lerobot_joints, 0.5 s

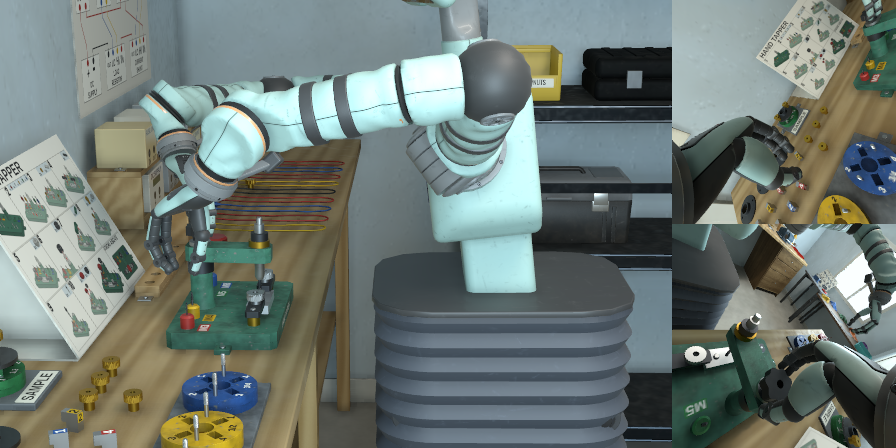R joints 89 30 -65 78 142 -89 -30, 458 50 161, 0 -1 -100, -48 87 -1, 49, tips 13 8 105, 20 70 105, 5 70 105. L joints 60 124 -62 114 137 -48 -6, 403 454 218, 0 0 -100, -94 34 0, 19, tips 13 -24 105, 20 -55 105, 5 -55 105. Torso joints 254. Base. Camera 127 1760 617, 6 -96 -26, -100 -6 -1
{"right_j1.pos": 89.2, "right_j2.pos": 30.3, "right_j3.pos": -65.0, "right_j4.pos": 78.0, "right_j5.pos": 141.7, "right_j6.pos": -89.1, "right_j7.pos": -30.4, "right_grip.pos": 61, "right_thumb_x.pos": 12.8, "right_thumb_y.pos": 8.1, "right_thumb_z.pos": 104.5, "right_index_x.pos": 19.6, "right_index_y.pos": 70.1, "right_index_z.pos": 105.4, "right_middle_x.pos": 5.5, "right_middle_y.pos": 69.9, "right_middle_z.pos": 105.5, "left_j1.pos": 60.2, "left_j2.pos": 123.6, "left_j3.pos": -62.2, "left_j4.pos": 113.6, "left_j5.pos": 137.2, "left_j6.pos": -47.9, "left_j7.pos": -6.2, "left_grip.pos": 23, "left_thumb_x.pos": 12.5, "left_thumb_y.pos": -23.9, "left_thumb_z.pos": 104.6, "left_index_x.pos": 20.1, "left_index_y.pos": -55.4, "left_index_z.pos": 105.2, "left_middle_x.pos": 5.3, "left_middle_y.pos": -54.9, "left_middle_z.pos": 105.0, "t1.pos": 254.5, "forward.pos": 0.0, "left.pos": 0.0, "turn_left.pos": 0.0}

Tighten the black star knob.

{"right_j1.pos": 92.2, "right_j2.pos": 21.2, "right_j3.pos": -64.6, "right_j4.pos": 61.9, "right_j5.pos": 157.7, "right_j6.pos": -113.8, "right_j7.pos": -46.8, "right_grip.pos": 62, "right_thumb_x.pos": 12.1, "right_thumb_y.pos": 7.4, "right_thumb_z.pos": 104.5, "right_index_x.pos": 19.6, "right_index_y.pos": 70.1, "right_index_z.pos": 105.4, "right_middle_x.pos": 5.5, "right_middle_y.pos": 70.1, "right_middle_z.pos": 105.5, "left_j1.pos": 60.2, "left_j2.pos": 123.7, "left_j3.pos": -62.1, "left_j4.pos": 113.8, "left_j5.pos": 137.1, "left_j6.pos": -47.9, "left_j7.pos": -6.0, "left_grip.pos": 24, "left_thumb_x.pos": 12.4, "left_thumb_y.pos": -23.1, "left_thumb_z.pos": 104.4, "left_index_x.pos": 20.1, "left_index_y.pos": -55.6, "left_index_z.pos": 105.3, "left_middle_x.pos": 5.2, "left_middle_y.pos": -54.7, "left_middle_z.pos": 104.6, "t1.pos": 254.5, "forward.pos": 0.0, "left.pos": 0.1, "turn_left.pos": 0.0}
